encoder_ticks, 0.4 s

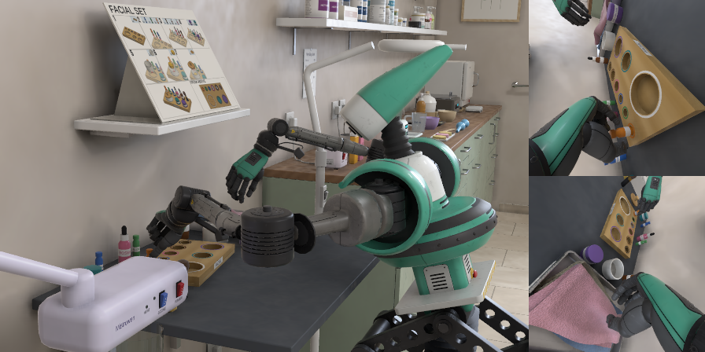R joints 104 62 -71 98 -88 72 130, 616 -261 892, 34 -28 -90, 25 95 -20, 26, tips 15 26 124, 21 68 125, 4 67 125, -13 67 122, -27 70 109. L joints 103 67 -85 110 73 -41 -34, 637 215 836, 59 21 -78, -34 94 0, 18, tips 15 -24 124, 16 -70 126, 6 -43 74, -10 -40 66, -22 -40 59. Torso joints 111. Base. Camera -240 1652 1343, 38 -91 -18, -92 -39 2
3232,2756,1240,3160,1052,2868,3527,26,15,26,124,21,68,125,4,67,125,-13,67,122,-27,70,109,3215,2812,1080,3304,2880,1585,1663,18,15,-24,124,16,-70,126,6,-43,74,-10,-40,66,-22,-40,59,111,0,0,2048

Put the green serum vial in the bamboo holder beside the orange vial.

3232,2755,1240,3160,1052,2868,3526,26,15,26,124,21,67,125,4,67,125,-13,68,122,-27,69,109,3236,2820,1099,3336,2880,1545,1693,18,16,-24,124,15,-69,125,6,-44,74,-10,-40,66,-21,-39,60,111,0,0,2048
